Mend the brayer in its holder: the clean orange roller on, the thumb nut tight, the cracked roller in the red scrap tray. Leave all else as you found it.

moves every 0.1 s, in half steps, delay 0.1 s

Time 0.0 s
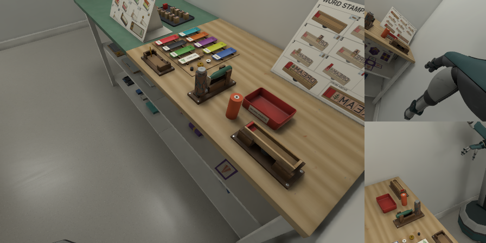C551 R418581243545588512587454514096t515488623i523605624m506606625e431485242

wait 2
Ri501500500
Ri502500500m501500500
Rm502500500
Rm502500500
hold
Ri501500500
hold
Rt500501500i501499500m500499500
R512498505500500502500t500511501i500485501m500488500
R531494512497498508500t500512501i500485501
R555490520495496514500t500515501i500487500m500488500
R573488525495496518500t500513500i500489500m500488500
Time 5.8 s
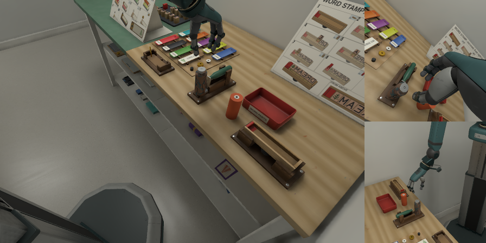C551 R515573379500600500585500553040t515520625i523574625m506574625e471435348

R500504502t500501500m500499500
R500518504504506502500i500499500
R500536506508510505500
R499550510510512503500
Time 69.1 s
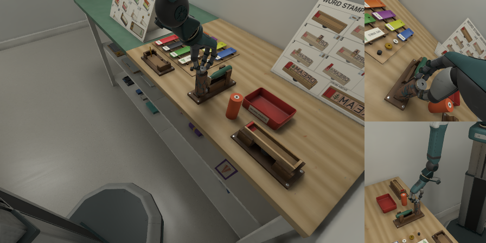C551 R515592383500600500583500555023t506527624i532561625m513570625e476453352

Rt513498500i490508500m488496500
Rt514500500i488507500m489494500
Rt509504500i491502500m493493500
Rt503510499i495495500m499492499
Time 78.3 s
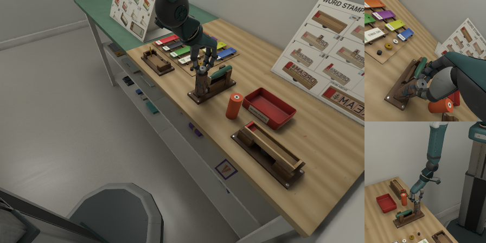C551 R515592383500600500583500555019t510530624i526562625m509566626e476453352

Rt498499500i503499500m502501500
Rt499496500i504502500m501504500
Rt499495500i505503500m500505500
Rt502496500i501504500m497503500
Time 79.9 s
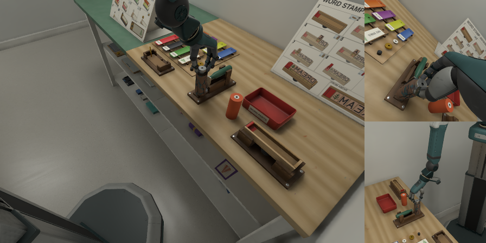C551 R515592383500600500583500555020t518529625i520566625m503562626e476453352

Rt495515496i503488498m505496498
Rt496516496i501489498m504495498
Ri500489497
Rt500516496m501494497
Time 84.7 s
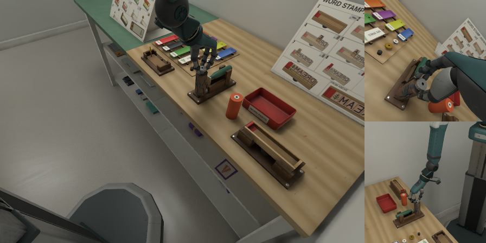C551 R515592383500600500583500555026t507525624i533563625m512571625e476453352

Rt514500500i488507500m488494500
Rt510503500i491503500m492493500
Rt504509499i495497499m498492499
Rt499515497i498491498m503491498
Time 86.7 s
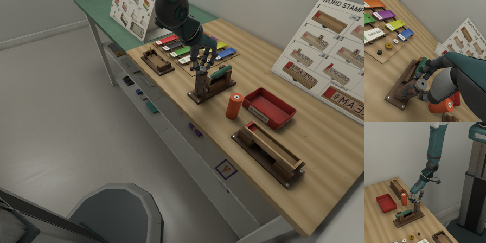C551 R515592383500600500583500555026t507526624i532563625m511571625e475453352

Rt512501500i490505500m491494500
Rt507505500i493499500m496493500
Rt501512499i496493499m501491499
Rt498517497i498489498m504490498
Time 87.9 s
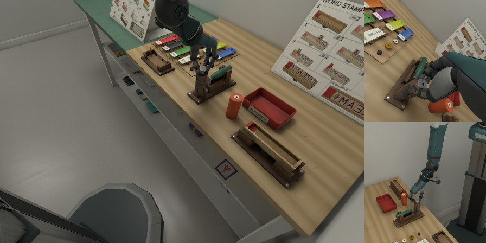C551 R515592383500600500583500555020t512529624i524563625m507565626e475453352

Rt499516496
Rt499500500i503499500m502501500
Rt499496501i505502500m501504500
Rt500495501i505503500m500505500
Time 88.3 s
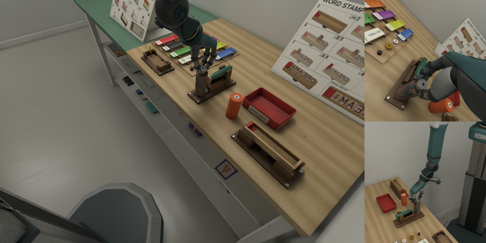C551 R515592383500600500583500555018t506530624i528559626m512567626e475453352

Rt502495500i501505500m497503500
Rt508496500i495507500m492500500
Rt513498500i490508500m488496500
Rt514500500i489507500m489494500
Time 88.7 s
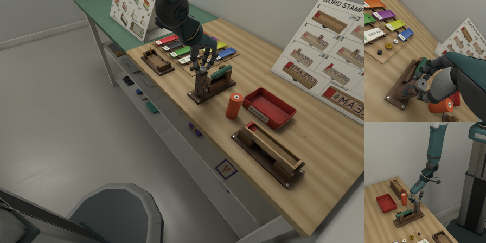C551 R515592383500600500583500555028t508525624i531564626m509571626e475453352

Rt509504499i492502499m493493499
Rt503510498i495495499m499492498
Rt499516497i498490499m503490498
Rt497516497i499489499m504491498
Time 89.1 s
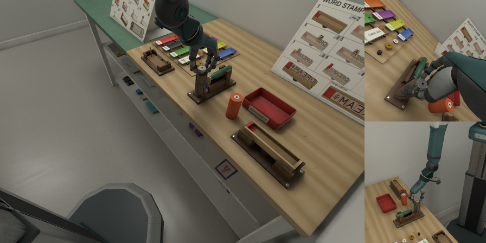C551 R515592383500600500583500555023t521527624i519569625m499563625e476453352

Rt494511498i500490498m503495499
hold
Ri501491497m502496498
Rt497512496m502496498
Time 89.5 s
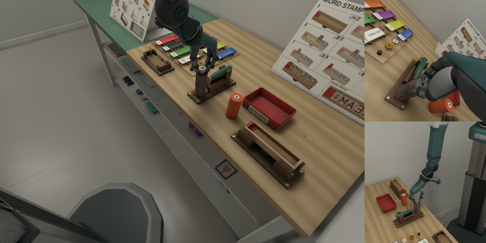C551 R515592383500600500583500555019t518529625i518565625m501561626e475453352

Rt497513496i501492498m503495498
Ri501492498
Rm502495498
Ri501492498
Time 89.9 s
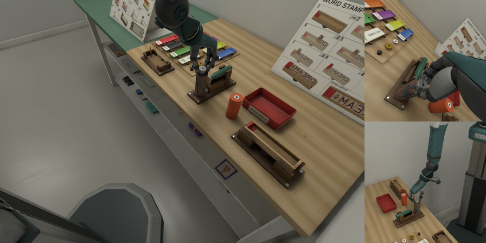C551 R515592383500600500583500555020t515529624i520564625m503563626e476453352

hold
Rt503509498i500496499m500496498
Rt504500499i501502500m498501499
Rt504495500i501506500m497504499
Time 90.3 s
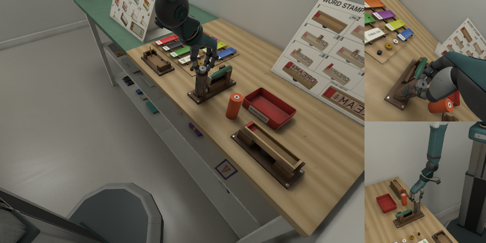C551 R515592383500600500583500555020t514529624i522564625m504564626e476453352

Rt502495500i502505500m498504500
Rt500496500i502503500m500503500
Rt498498500i502500500m501502500
Rt497499500i502499500m502501500
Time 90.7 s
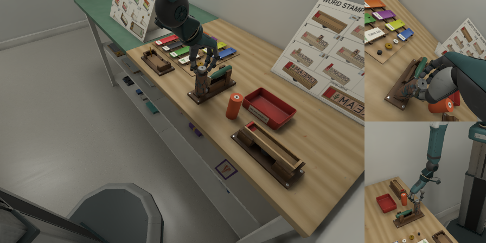C551 R515592383500600500583500555029t518524624i524570625m502568625e476453352

Rt501500500i499500500m499500500
Rt500499500i499501500m502501500
Rt499499500i499502500m503503500
Rm504503500
Rt499500500i499500500m502501500
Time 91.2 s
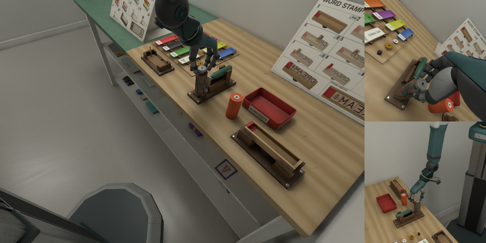C551 R515592383500600500583500555032t516523624i524571625m505571625e476453352

Ri500499500
R500498500500502500500t500505500i500495500m500495500
hold
R500500498i500495500m500495500
R500500498500500500500t500504500i500495500m500495500
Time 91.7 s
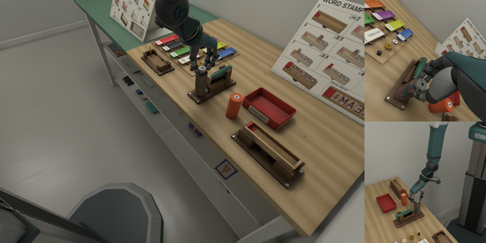C551 R515591383500600500584500555026t515526624i524567625m506567625e475453352

R500500500t500499500i500495500m500498500
Rt500504499i499498499m500498499
Rt501511497i499496498m500496498
Rt501517495i499495498m500494497
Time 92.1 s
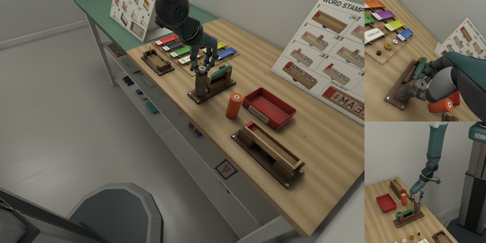C551 R515591383500600500584500555023t515526624i524564626m506565625e476453352

R500498500t501515496i499494498
R500494500i499493498m500493497
R500490500
R500488500
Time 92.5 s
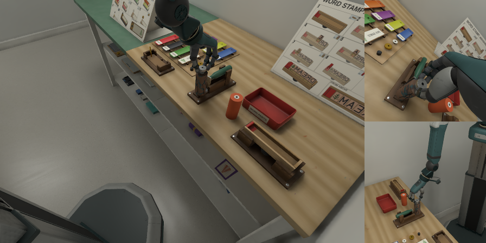C551 R515591383500600500584500555020t515529624i524564625m506565625e475453352

Rm500493498
R502496500
hold
R500498500
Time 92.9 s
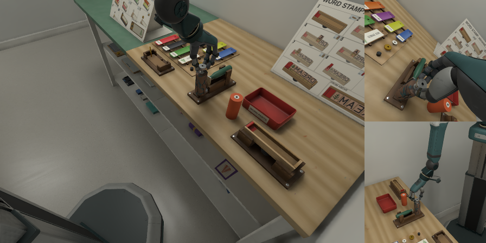C551 R515590383500600500584500555020t515529624i524564625m506565625e475451352

hold
R500490502
R498474502
R487468515500496500500
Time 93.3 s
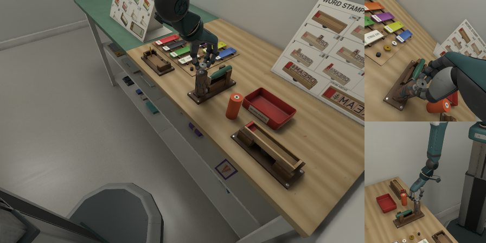C551 R515588383500600500584500555020t515529624i524564625m506565625e475451352

R467478540500488500500
R450500563500482500500
R441520576500480500500
R445546569500482502500
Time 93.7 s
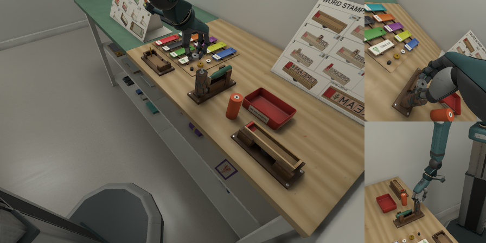C551 R507585392500600500578500562020t515529624i524564625m506565625e471447356

R459574549500486502500
R474594530500492500500
R489604515
R496598504
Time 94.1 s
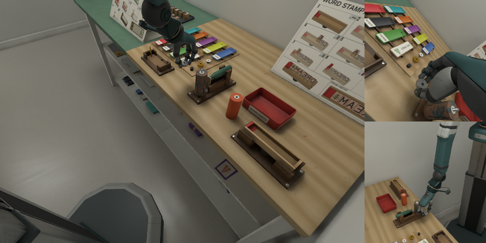C551 R500602401499600499572501569020t515529624i524564625m506565625e467460365

R498584500
R500564498
R500544498
R500526500t501507498i499496499m500496498
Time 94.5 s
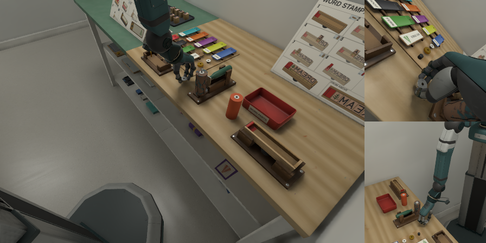C551 R500618402499600500572501569020t515529624i524564625m506565625e467479365

Rt500499500i500499500m500499500
Rt500498500i500502500m500502500
R500500498t500496500i500505500m500504500
Rt500495500i500507500m500507500
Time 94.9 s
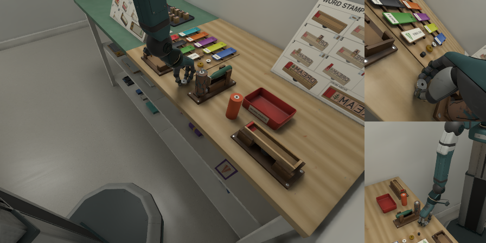C551 R500621402499600500572500569024t515527624i524565625m506566625e467482365

Rt500495500i500506500m500506500
hold
hold
hold
hold
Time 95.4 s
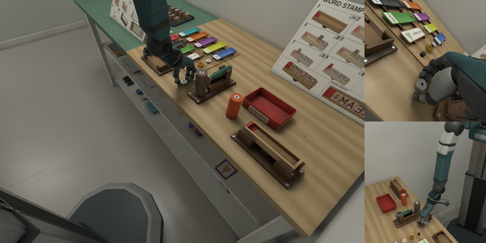C551 R500621402500600500572500569036t515522624i524572625m506573625e467482365

R500480500
R500458500
R500434500
R500420500500500500500t500493500i499507500m500506500
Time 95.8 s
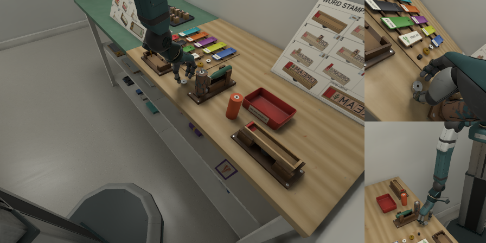C551 R500615402500600500572500569036t515521624i524572625m506573625e467478365

R500404502t500489500i499511500m500511500
R502398498
R511398485500504500500
R526408468500508500500
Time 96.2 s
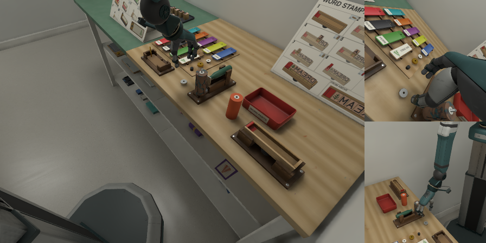C551 R500594401500600500573500569055t515512624i523582625m506583625e467458365

R544436445500514502500
R557470427498520502500
R559510428500520502500
R552540439500516500500
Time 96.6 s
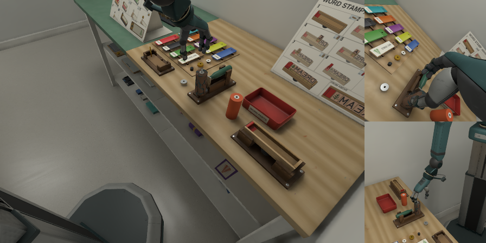C551 R511584387500600500581500558058t515510624i523583625m506584625e472446354

R531560462500510500500
R511568485
R502560496
R502544498
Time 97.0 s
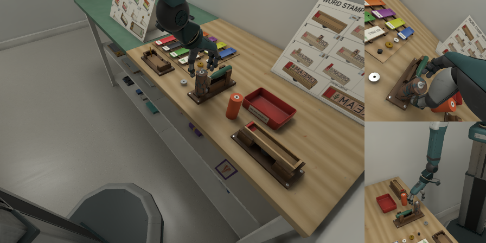C551 R515596383499600500584501554058t515510624i523583625m506584625e476456353

R500522498
hold
R500500500
hold
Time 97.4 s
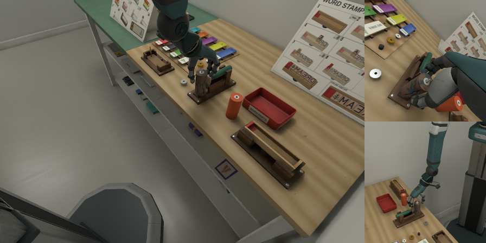C551 R515600382500600500584500554058t515510624i523583625m506584625e477461353

Rt500504500i500496500m500496500
Rt500506500i500497500m500498500
R500500502i500495500m500496500
Rt500505500i500495500m500495500
Rt500504500
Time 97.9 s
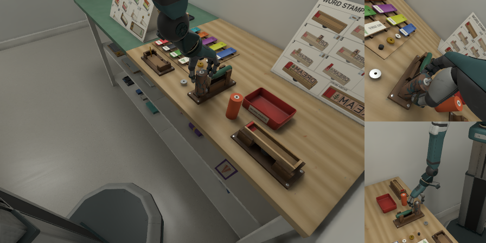C551 R515600383500600500584500554050t515515624i523580625m506581625e477461353

Ri500495500m500495500
Rt500503500m500495500
Rt500499500i501500500m500499500
Rt500506500i500498500m500497499
